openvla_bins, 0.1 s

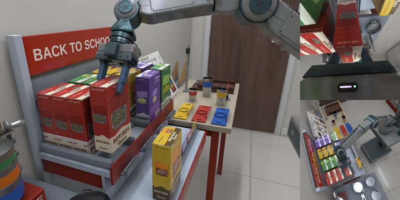R -109 -33 619, -21 96 -20, 92 12 -38, 54. Base. Camera 478, -2 -94 -35

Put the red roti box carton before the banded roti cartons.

128 132 129 128 128 128 117 128 128 128
